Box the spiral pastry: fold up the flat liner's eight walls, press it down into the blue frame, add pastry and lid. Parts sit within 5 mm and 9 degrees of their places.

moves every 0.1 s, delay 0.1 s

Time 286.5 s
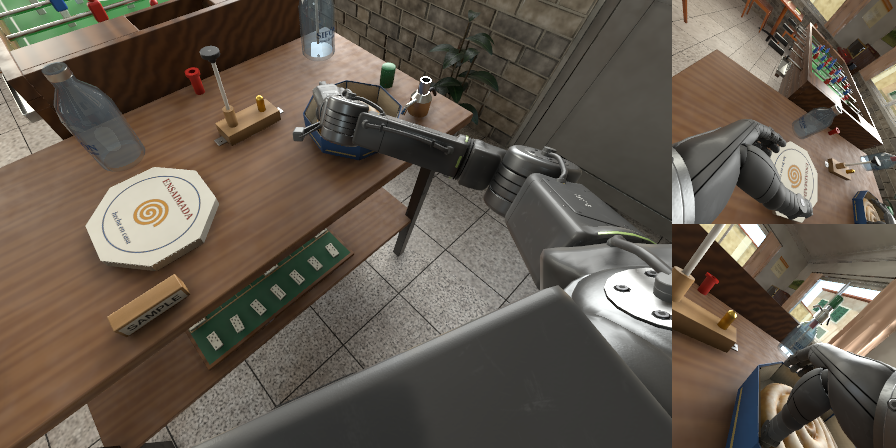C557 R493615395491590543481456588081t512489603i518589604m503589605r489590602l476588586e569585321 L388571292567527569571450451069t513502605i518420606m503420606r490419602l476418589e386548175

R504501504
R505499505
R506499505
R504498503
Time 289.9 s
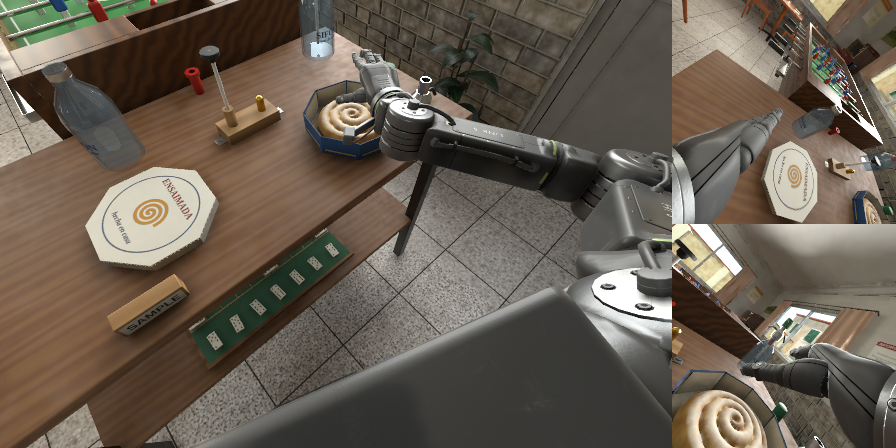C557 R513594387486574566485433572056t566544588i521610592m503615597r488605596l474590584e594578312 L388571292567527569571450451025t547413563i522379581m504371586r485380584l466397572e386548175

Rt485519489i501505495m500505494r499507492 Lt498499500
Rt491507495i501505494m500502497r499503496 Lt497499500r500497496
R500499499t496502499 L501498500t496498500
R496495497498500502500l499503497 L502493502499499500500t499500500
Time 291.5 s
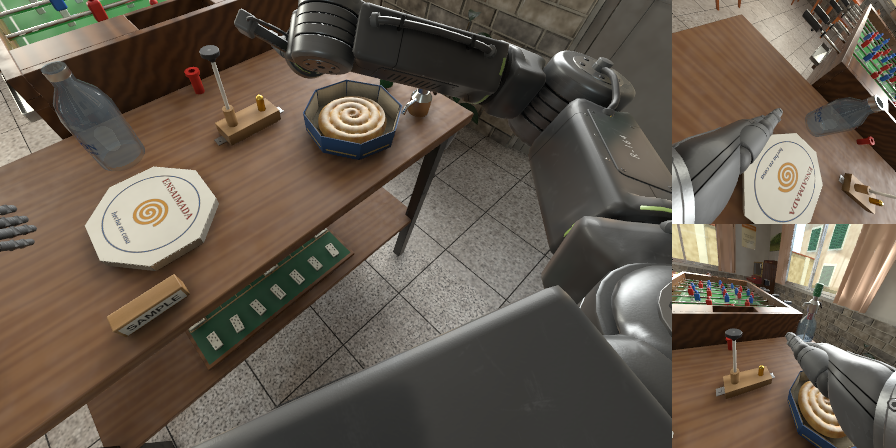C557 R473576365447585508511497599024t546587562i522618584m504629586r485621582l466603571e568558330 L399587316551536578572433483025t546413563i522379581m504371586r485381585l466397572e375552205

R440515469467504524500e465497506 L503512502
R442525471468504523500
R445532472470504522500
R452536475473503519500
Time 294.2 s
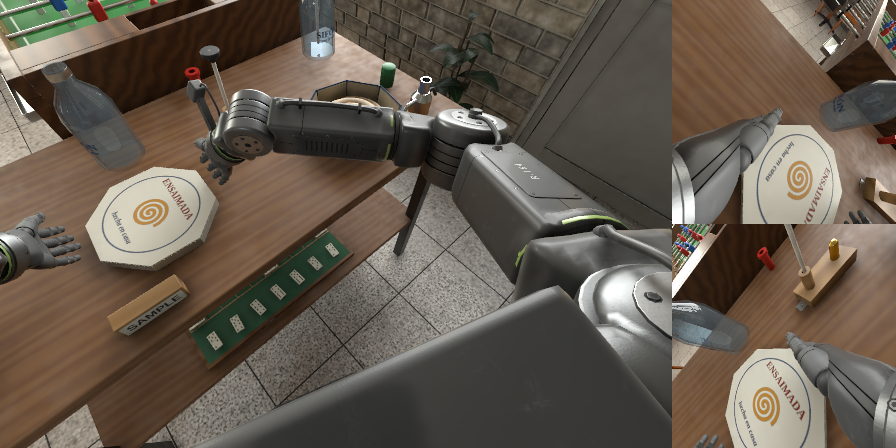C557 R432605343413536468502569573024t546587562i522618585m504629586r485621582l466603571e544577328 L402605319550537579572432486025t546413562i522379581m504371586r485381585l466397572e375558211

R496508495 L507508504
R495503494 L508503505
R493500494 L509500506
R493499493 L508499505r500501500
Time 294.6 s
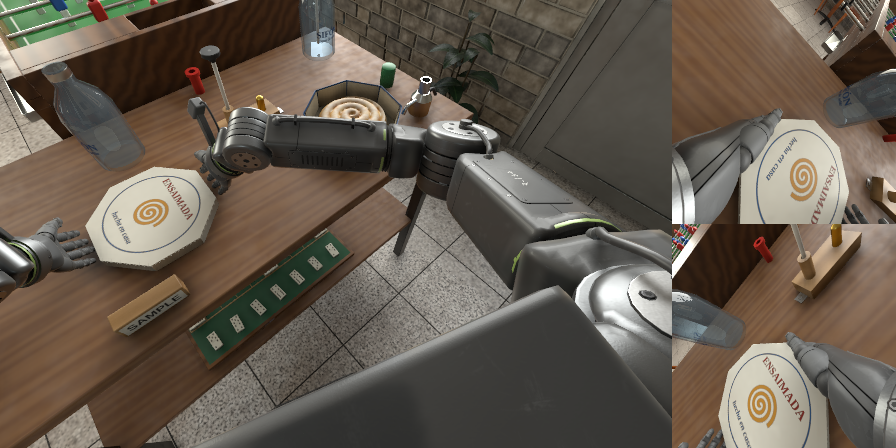C557 R430610341413536468502569573024t546587562i522618585m504629586r485621582l466603571e543579327 L404610320550537579572432486025t546413562i522379581m504371586r485381585l466397572e375560214

R494499494r500500501 L508499505r500498497
R496499495m500499501r500499501 L507499504r500498497
R497499496m500499502 Lr499498497
Rm500499502 Lm500499499
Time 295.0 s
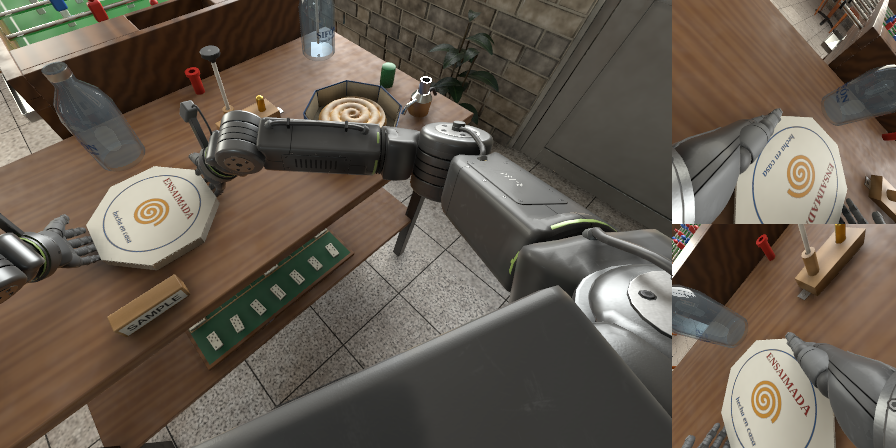C557 R428610340413537468502568573025t546587562i522618584m504630583r485623580l466604570e540580326 L405610322549537579572432487025t546413562i522379581m504370585r486378582l466397571e376561216

Ri500502497m500498503 L503499501501501499500r499500499
Rm500497504r500498502l500498502 Lr499501500l500501500
Rm500496504r499498503 Lm500501501r499503502l500501500
Rl500497503 L503498500r499501500l500501501
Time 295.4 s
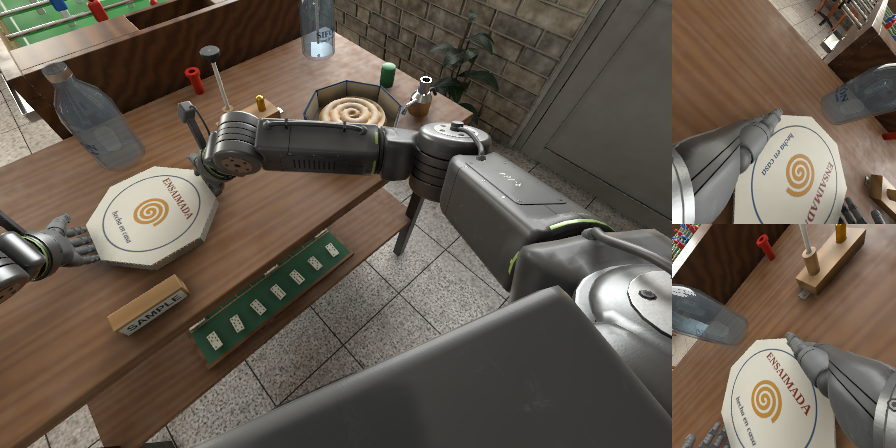C557 R427610340413537468503568573025t546587562i522618584m504631583r485623579l466605570e540580326 L406610322549537578572432487026t546413562i522379581m504369583r486377581l466396570e376561217

R499495497m500496504 L504495501r499503502
R499490497r500496505 L504491501m499501501r499502499l500501502
R499480497 L504481501m500502502r499503501
R499470497m500496504l500497503e498485506 L504470501m500503503r499502499
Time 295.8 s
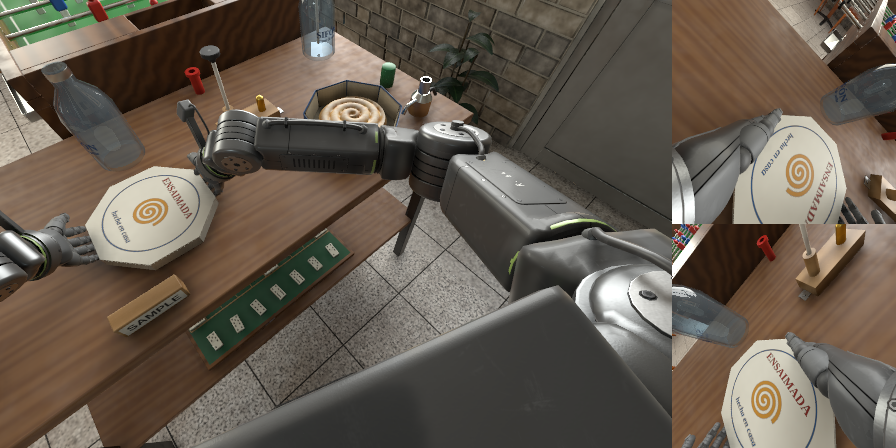C557 R428609340413538469503568573024t546587562i522618585m503630584r485623580l466604570e540579327 L406609322549538578572432487026t546413562i522379581m503369583r485376580l466396570e376561217

R499459497m500496505r500496504e498480507 L504458501m500504504r500501499e498485498
R499451497r500496504l500497503e497476508 L504451501r500502501l501503503e498483498
R499445496m500496505l501497503e496474508 L504445500m500503504l501503504e499482497
R500442495e496473507 L505442499m500504504r500502503l501504505e498483499
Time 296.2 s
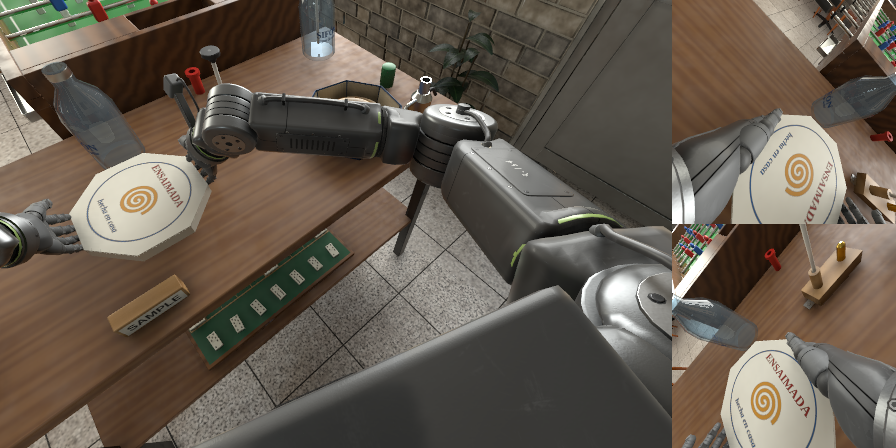C557 R427597340413538469503568573024t546587562i522618585m503629585r485622581l466603571e540573329 L406597322549538578572432487026t546413562i522379581m503369582r484377577l466395569e375556215

R501440493e497471507 L506440497m500504505
R502439491l500498503 L506439495r500502504
R502438490r500497504 L507438494l501505505
R502438489 L507438493m501505506r501502504l501504505
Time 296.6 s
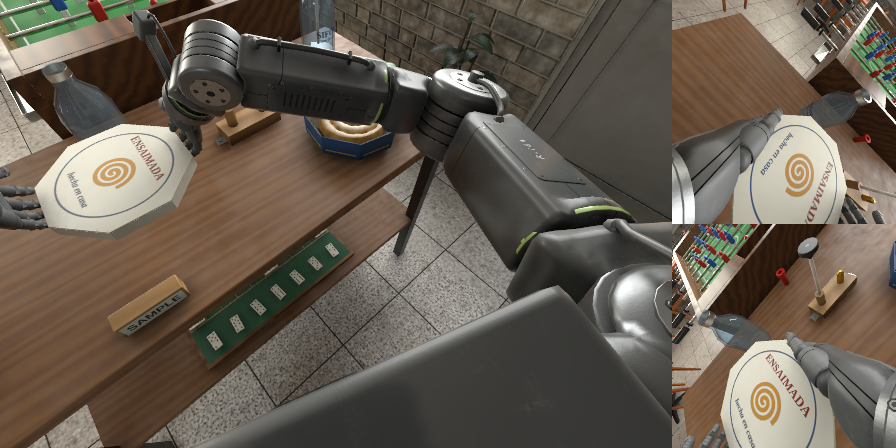C557 R428578339413538469503568573024t546587562i522618584m503629586r485622582l467603571e539563331 L406578321549538578572432488026t546413562i522379581m503369583r485377578l466395570e375551214

R502439489l500498503 L507439493m501506506l501504505
R502443490r500498503e495465502 L507444494m500506507r501503504
R501454491l500499502e498465501 L507454496l500503504e499493506
R501466493r501496504e499472500 L506466497m500506507r500503504e501489505
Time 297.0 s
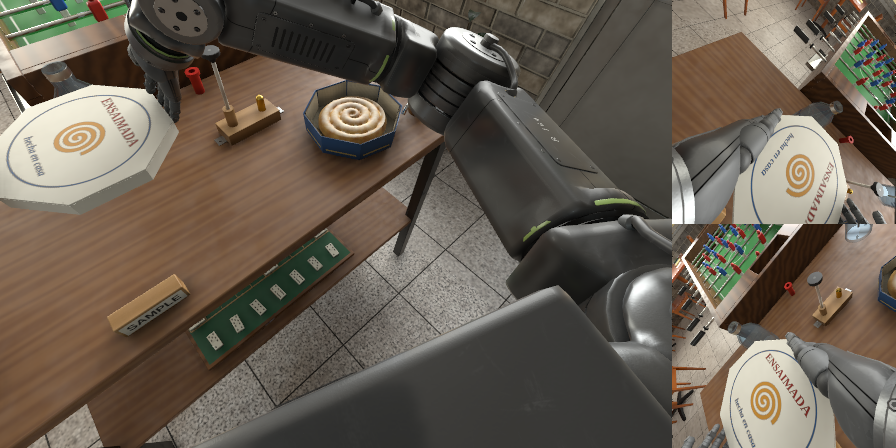C557 R429556336413538469503568573024t546587562i522618584m504629585r485623581l466604571e537549332 L407556318549538579573432488025t546413562i522379581m504370584r485378580l467396571e375545215

R500480495e500486500 L505480499l500504504
Rr500497503l501498503e499495500 Le501495502
Rm500496504 Lm499507507r500503504
Rl500499501 Lr500503504
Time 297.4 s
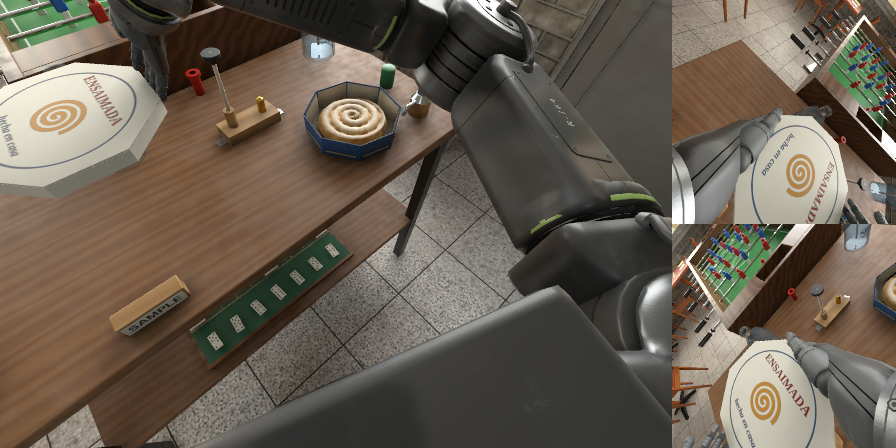C557 R430551335413538469503568574024t546587562i522618584m504629586r485622582l467603572e537546332 L408551317549538578573433488025t546413562i522379581m504370585r485378581l466397572e375543215

Ri501500500r500497502 Ll501504503
Rr500497502l500499501
Ri500500499r500497502l500499501 Lm500507507
Rr500497502 Ll500502503 B500500499
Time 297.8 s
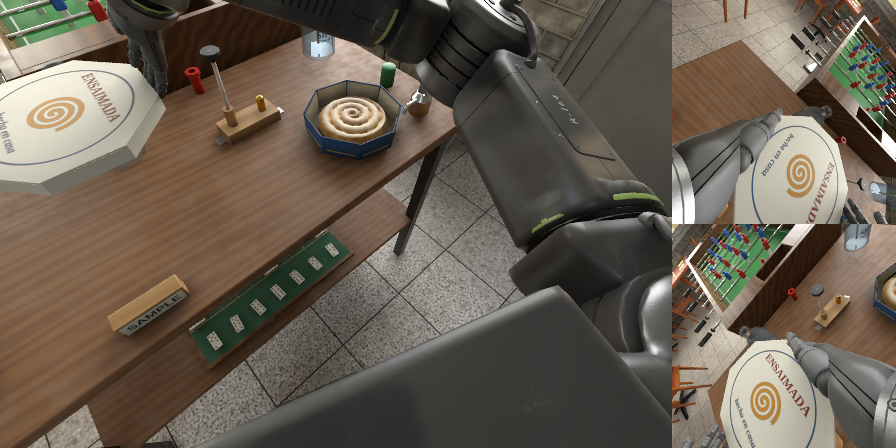C557 R430550335413538469503568573024t546587562i522618585m504629586r485622582l467603572e537545332 L408550317549538578573433488025t546413562i522379581m504371585r485378582l467398572e375543216

Ri500500499r500498501 Ll500502502 B500500496
Ri500504495r500498500 Ll500502503 B500500493
Rr500499499 Ll501504504 B500500490
Rr499500498l500498501 B500500488
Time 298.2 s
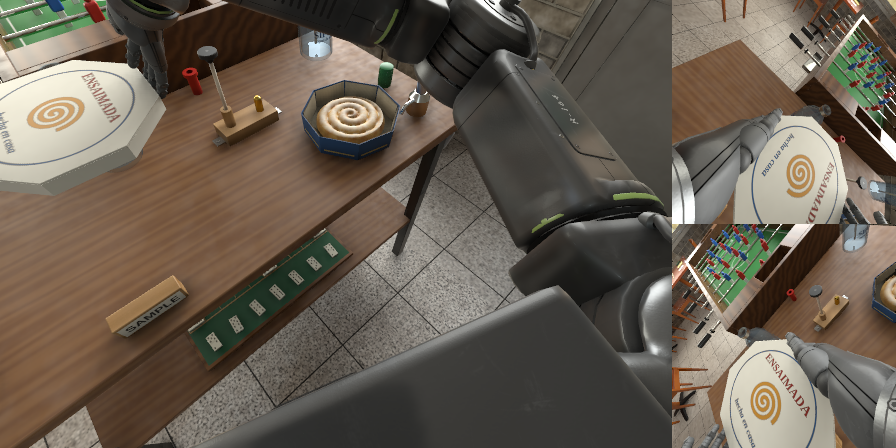C557 R430550335413538469503568573023t546587562i522616587m504629585r485623581l466604571e537545332 L408550317549538578573432488025t546413562i522379581m504371585r485378582l466397572e375543216

Rr499500498 Ll501503503 B500500486
Rl500497503 Lm499507507r500503503l501503503 B500500485
Rm501494507r500498501l500498502 B500500484
Rr500497503 Ll500503503 B500500483
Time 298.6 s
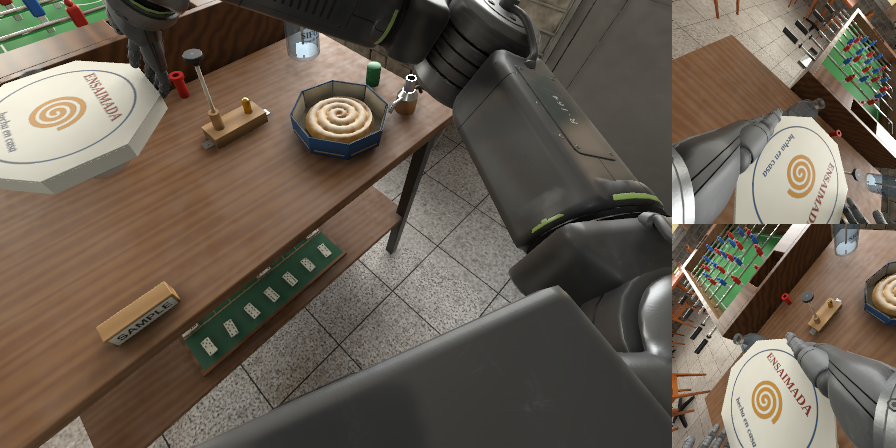C557 R430550335413538469503568573025t546587562i522618584m503631583r484623578l466605569e538545332 L408550317549538578573432487024t546413562i522379581m504372586r485379582l467398573e375543217

Rm501493508r501497503l500497503 Lm500506507r500502502 B500500482
Rm501492508r501497504l500497504 B500500482
Rm501492508r501497504l501496505 Lm500506506 B500500483
Rm501492508r500497505 Lm500505506r501502502 B500500484
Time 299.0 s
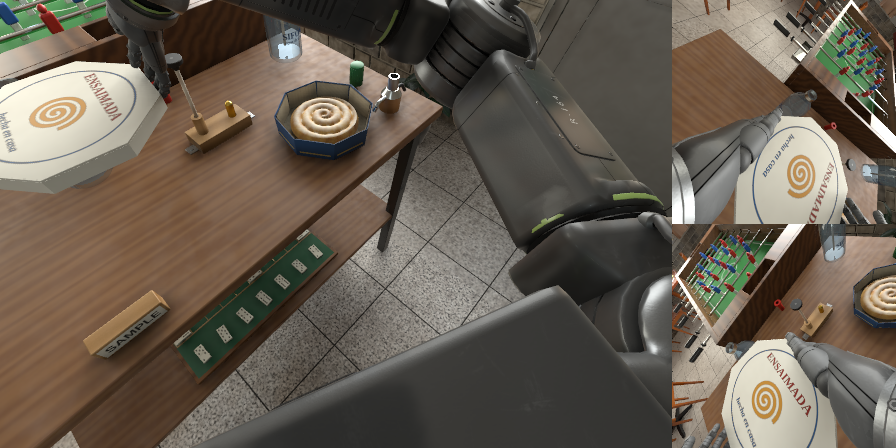C557 R430550335413538469503568573025t546587562i522618584m504630584r485622578l466604569e537545332 L408550317549538578573432488025t546413562i522379581m503371586r485379582l467398573e375543216

Rr500497505 Ll500502503 B500500486
Rm500492508l500496505 Lm500506506r501502502 B500500488
Ri501500500m500492509r500497504 Lm500509509l500501502 B500500490
Rr500497505l500496505 Lm500506506l501502502 B500500492
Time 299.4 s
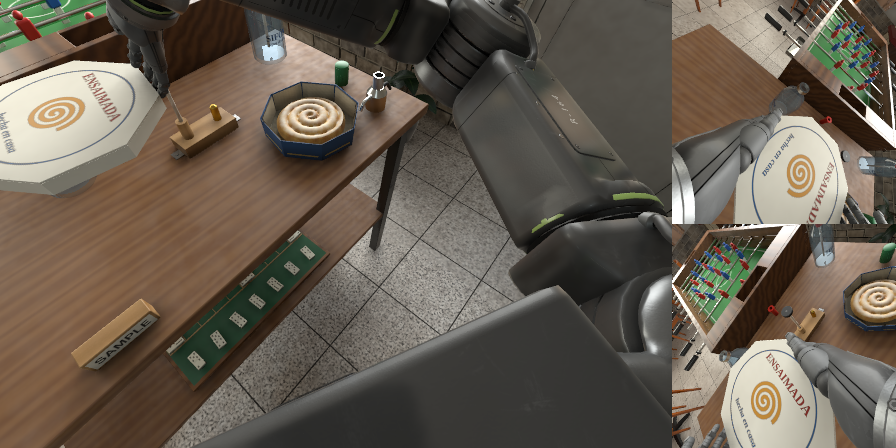C557 R430550335413538469503568573024t546587562i522619584m504629585r485622580l467603571e538545332 L408550317549538578573432488025t546413562i522379581m504371586r485378582l466397572e375543216

Rr501496505 Lm500505505 B500500495
Ri500500499r501496505 Lm500505504l500501501
R498499496r500498503l500497503 Lm499505504 B500500498
Rr500497503 Lm499505504 B500500496
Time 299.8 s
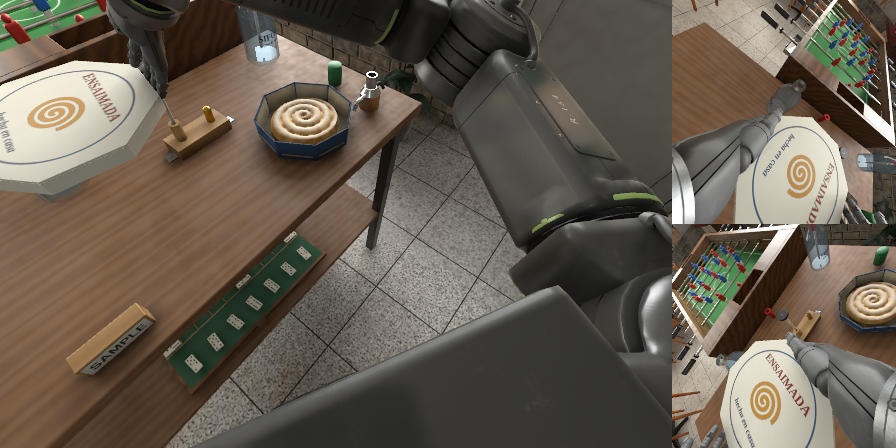C557 R430550335413538469504568573023t546587562i523617586m504629586r485622582l467603572e537545332 L407550317549538579573433488024t546413562i522379581m504372587r486379582l467397572e375543216

Ri500504495r500498502 Lm499505504l500501501 B500500493
Rm501493507 Lm499505503 B500500491
Rr501497504 Lr500502503l500501500 B500500488
Lm500505503 B500500486
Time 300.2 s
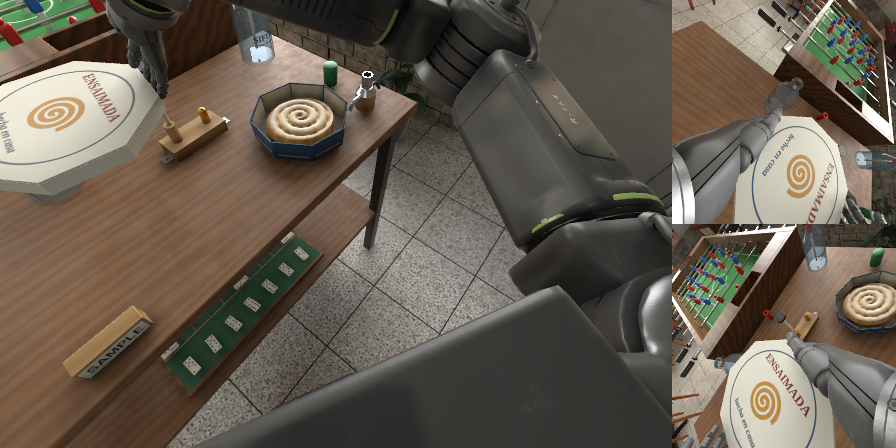C557 R430550335413538469504568573023t546587562i522618585m504629586r485622582l466603572e538545332 L408550317549538579573433488025t546413562i522379581m504371585r485378581l467396571e375543216

Rm500493507 Lm500506504r500503504l500502502 B500500484
Rr501494506 Lr500504504 B500500484
B500500483
Rm500494506r500495505 Lm499506506 B500500482
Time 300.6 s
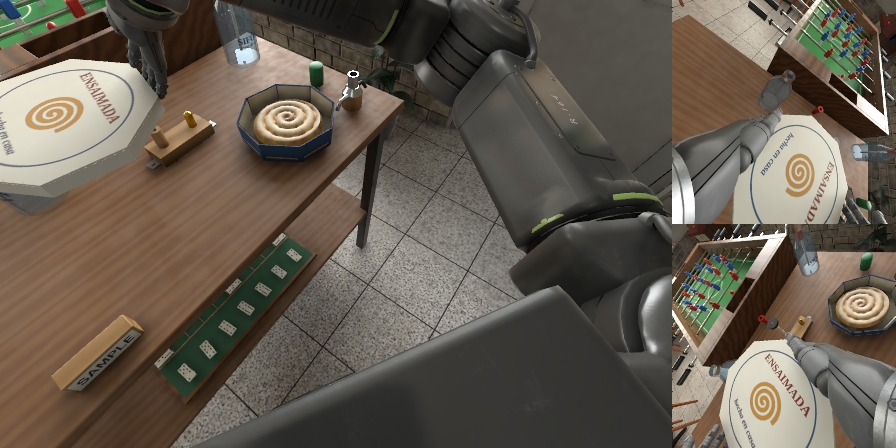C557 R430550335413538469503568573023t546587562i522618585m504628586r486621583l466603572e537545332 L408550317549538578573432488025t546413562i522379581m504371583r485377580l466396570e375543216

Rr500497503 Lm499506507r500504505 B500500482
Rm499494505r500498501l500498502 Lr500505505 B500500483
Lm500506508r500505506 B500500485
Rm499495505r500498502 Ll501503503 B500500486
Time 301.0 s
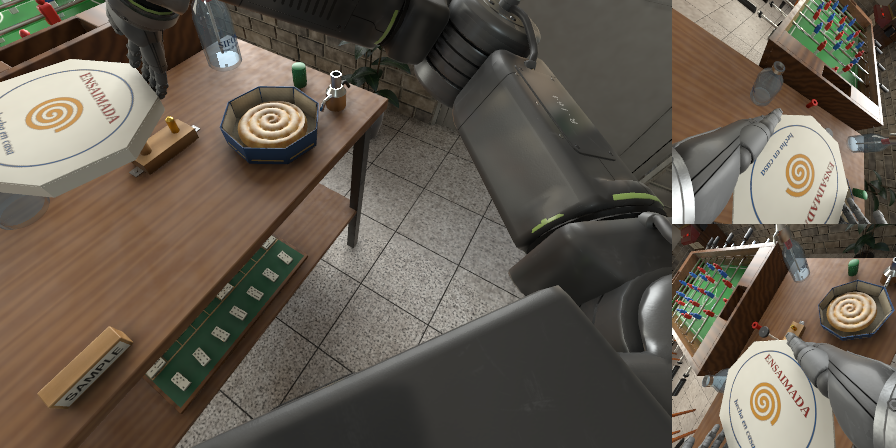C557 R430550335413538469503568574023t546587562i522618585m504628586r486621582l466603572e537545332 L408550317549538578573432488025t546413562i522379581m503371583r485377580l466396570e375543216

Rl500498502 Lr500505506l501503504 B500500488
Rr500498502 Lm500507508 B500500490
Rm500493507r500497504 B500500493
Lr500504504 B500500496
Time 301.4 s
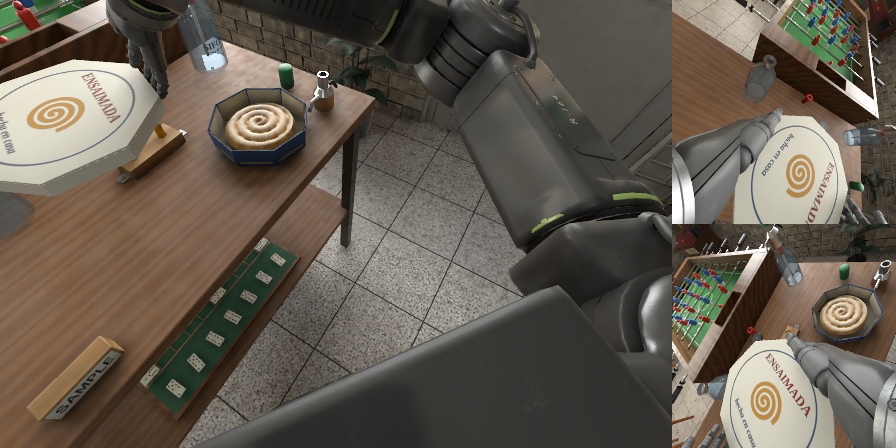C557 R430550335413538469503568573024t546587562i522618585m504629585r485622581l466603571e537545332 L408550317549538578573432488025t546413562i522379581m504371585r485378581l466397572e375543216

B500500496
Rm500493508r500496504 B500500488
Rr500497503l501498503 Lr500505505 B500500473
Rr500496504 B500500456
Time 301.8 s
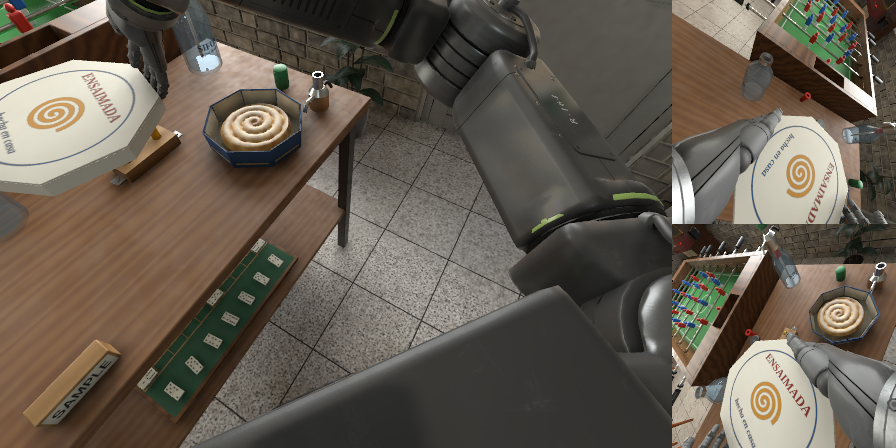C557 R430550335413538469503568574024t546587562i522618584m504629585r485622581l466603571e537545333 L408550317549538578573432488025t546413562i522379581m504371585r485378582l466397572e375543216

Ri500502497l501497503 B500500442
Rm500493507l500498502 B500500432
Rl500498502 Lm500506507r501504505l500502502 B500500427
Rl500497503 B500500428
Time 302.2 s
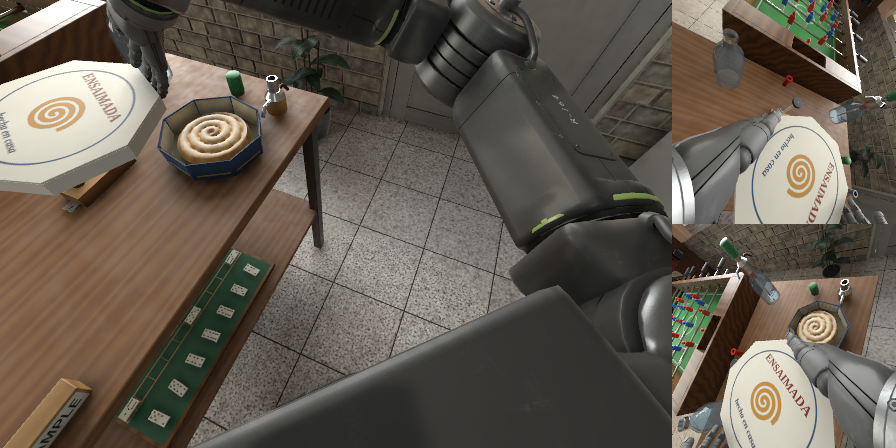C557 R430550335413538469503568574024t546587562i522618584m504629586r485622581l467603571e538545332 L408550317549538578573432488025t546413562i522379581m504371585r485379582l467397572e375543216

B500500433
Lm500506506r500504504 B500500442
Rr501496504 Lm500505506r500503503 B500500455
Lr500504504 B500500472
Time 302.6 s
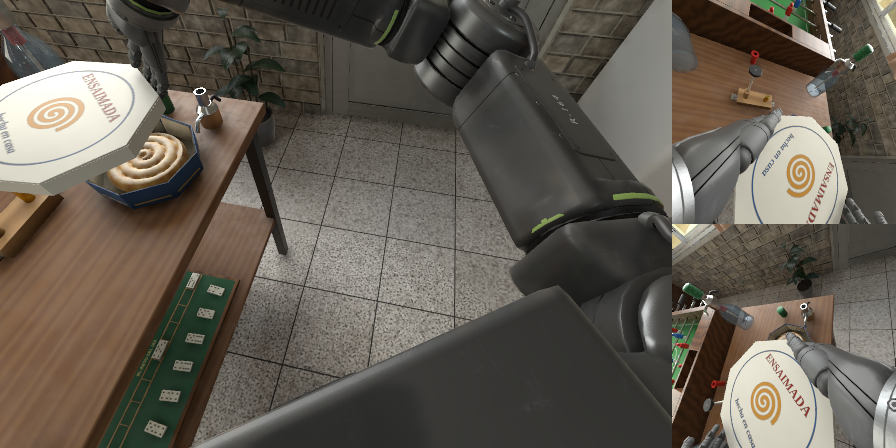C557 R430550335413538469503568574024t546587562i522618584m503629586r485622582l466603572e537545332 L408550317549538578573432488025t546413562i522379581m504371585r485378582l466397572e375543216

Lm500507507l501502502
Rr501496505 Lm500510510r501505505
Lm500509509
Lm500507506
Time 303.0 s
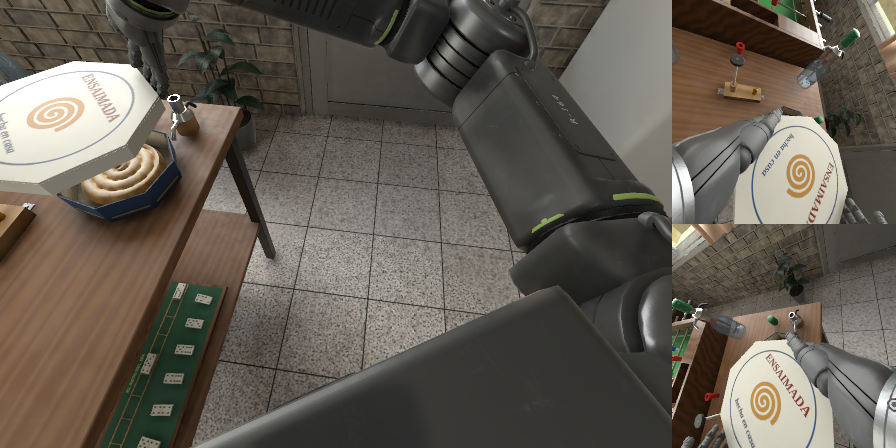C557 R430550335413538469503568574024t546587562i522618584m503629586r485622582l467603572e537545332 L407550317549538578573433488025t546413562i522379581m504371586r485378582l467397572e375543216

Rr500496504 Lm500506506
Ll500502502
Lr500505505
hold
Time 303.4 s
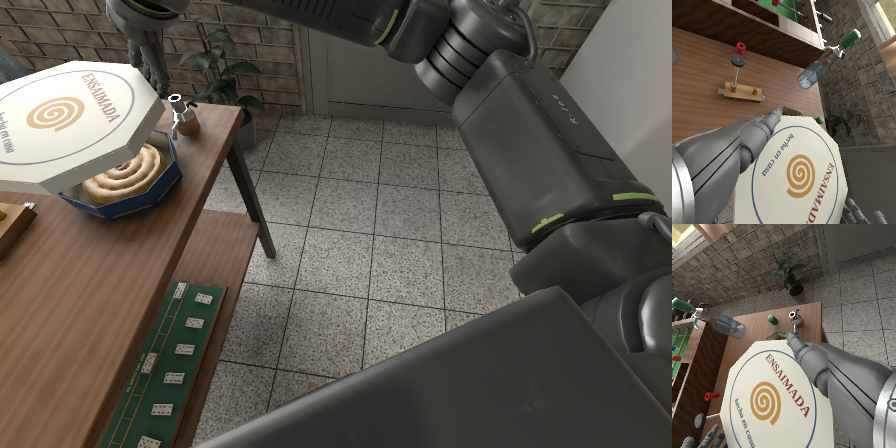C557 R430550335413538469504568574024t546587562i522618584m504629586r485622582l467603572e537545332 L408550317549538578573433488025t546413562i522379581m504371585r485378582l467397572e375543216

hold
R497502498 L503502504r500505506l500502503
R495505501499500502500 L500505507502502498500
R492511505499501502500l501498503 L496511511502503498500l500502502
R488516508498502502500 L492516515502504498500l500501501
R484523511498503502500i500500499 L488523520501505498500r500505505l500501501
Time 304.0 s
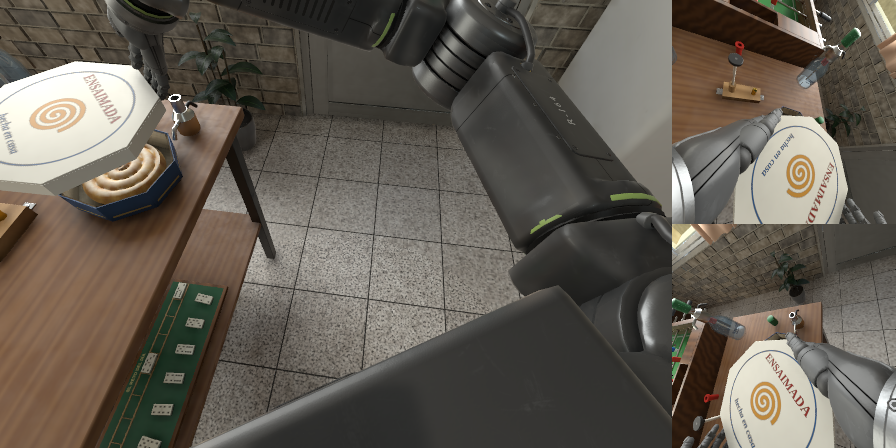C557 R429551337413538470504567574024t546587562i522618584m504629586r485622582l467603572e537545332 L406551319550538578573432487025t546413562i522379581m504371585r485378582l467397572e375544216

R481529515498504502500m500494506l500498502 L484528524501506499500m499507507l500502502
R479533517499505502500i500500499 L481533528501507499500r500505505
R478535519499506502500i501503496 L480534530502507499500
R478535519499506502500r501496505 L479535530502507498500m500507507
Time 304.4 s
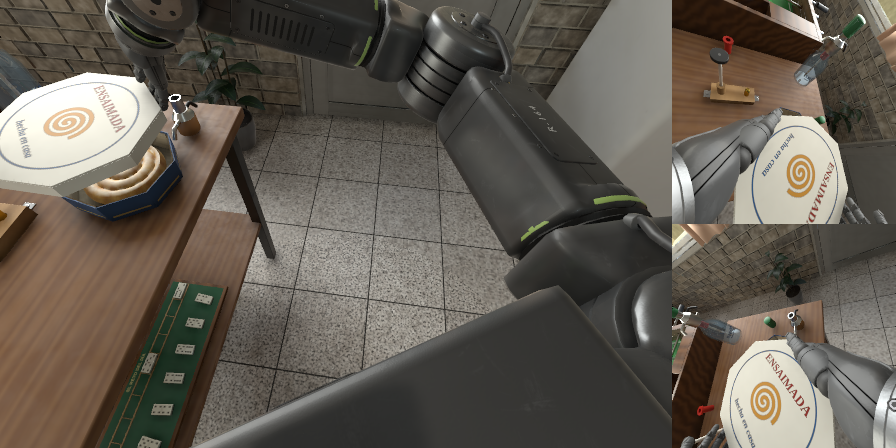C557 R422562343411538475509568573023t546587562i522616586m504629585r485622581l467603571e531551331 L399562327555538574572432482025t546413562i522379581m503371585r485378582l466397572e375548219

R477536519499506502500 L480535530502507498500
R477535519499506503500i500503496l500497503e477516492 L480536530501507498500
R477536519499506503500e475514491 L480535530501507499500
R477534519499506503500 L480535530501507499500l500501501
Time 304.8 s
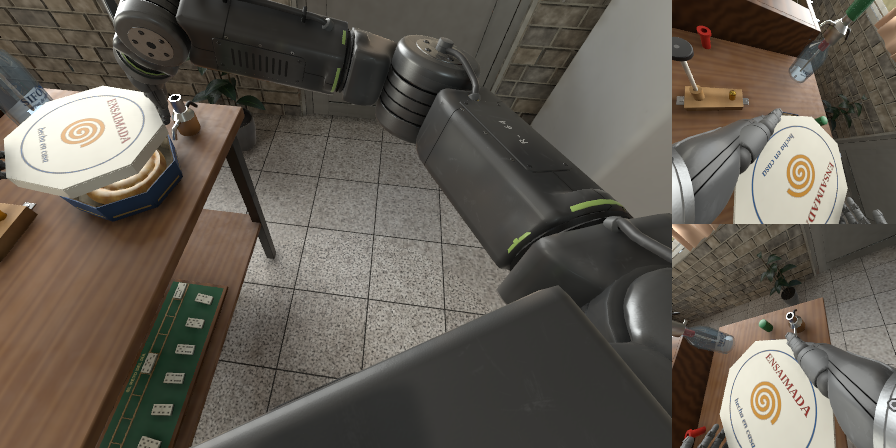C557 R416573350410538481514568572024t546587562i522618585m504629585r485622582l467603571e526555329 L392572335560538571570432478025t546413562i522379581m503371585r485378582l466397572e375551224

R478533518499505502500 L481533528502506498500
R480529516499504502500 L484529525502505498500
R483524512499504502500 L488524521502504498500
R488518508 L493517516501504499500
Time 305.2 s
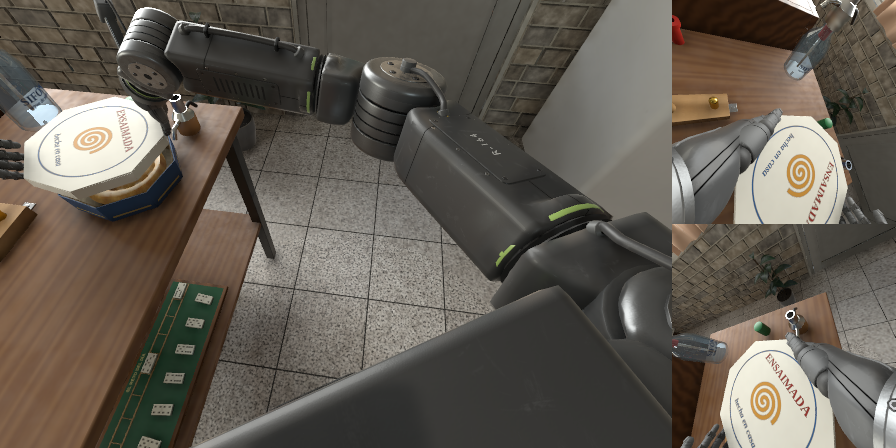C557 R409584357408538487518568571024t546587562i522618585m504629586r485622582l466603572e518559326 L384584344564538566568432473025t546413562i522379581m503371585r485378582l466397572e377555232

R491511505500502502500m500494507 L497511512
R494506501r500495504 L501506507e503501512
Le502500506
Rm500495505r500496503
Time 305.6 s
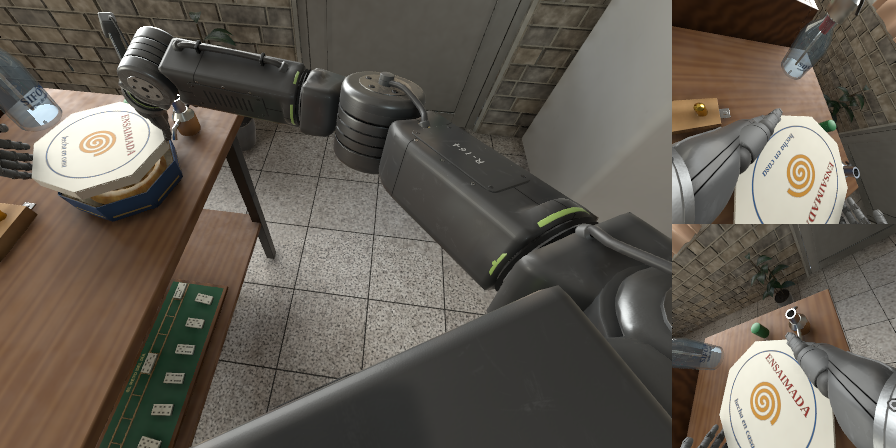C557 R406589361408538490521568571024t546587562i522618585m504629586r485622582l466603572e513561323 L381589348566538564568432471025t546413562i522379581m503371585r485378582l466397572e378557237

Rm500495505
Rr500497503 Ll501501502
Rm500494506r500498503l501498502 Lm501507507
R499502497 L505502502
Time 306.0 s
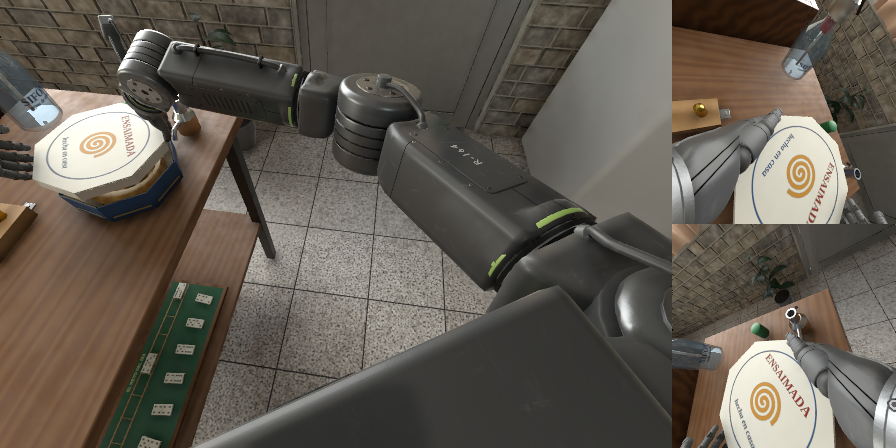C557 R406590361408538490521568571024t546587562i522618584m503629586r485621582l466603572e513561323 L380590348566539565568432471025t546413562i522379581m503371586r485378582l467397572e378557237

R499506497499500502500m501494506r501497504 L506506502l500501501
R499513498l500498503 L506513503501502498500r501504505
R499518498 L506517503m500506507l499500500
R499519498r500496504 L506519502l500500501
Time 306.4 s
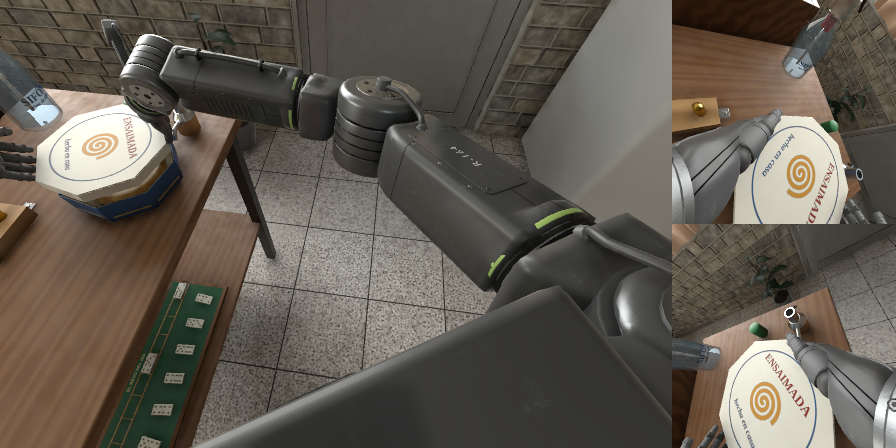C557 R406593361408538491521568570024t546587562i522618584m504629586r486622582l467603572e513563323 L380592349566538564568432471025t546413562i522379581m504371586r486378582l467397572e379559238

R498518497 L505518502r500505505
R499516497m500494505l500497503e496507497 L505517501r500506506
R498515496e496504497 L505515501
R498512497e497502497 L506512501m499507507r500505505l500501500
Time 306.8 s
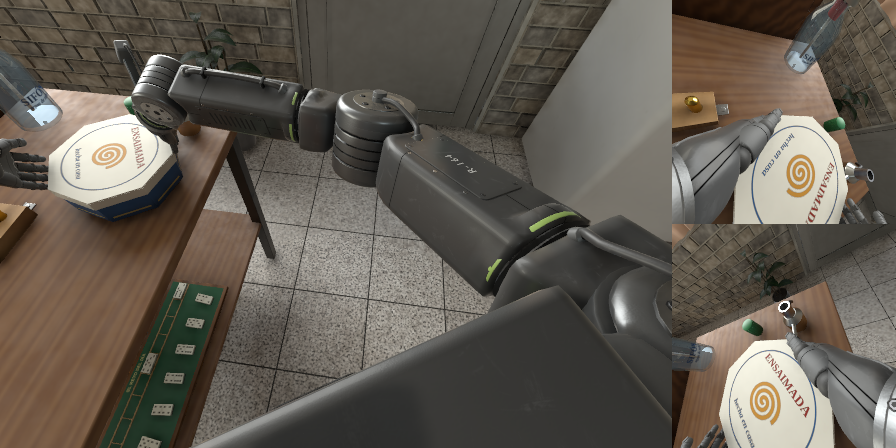C557 R406598361408538491521568570024t546587562i522618584m504628586r485621582l467603572e513565322 L380598349567538564567432471025t546413562i522379581m504371586r486378582l467396571e379561239

R498508497i500500499m500496505l500499501e496500498 L506509501m499508507
R498504497 Lm499507507l500501501
Ri500500499 Lm500506506
Ri500504496m500494506
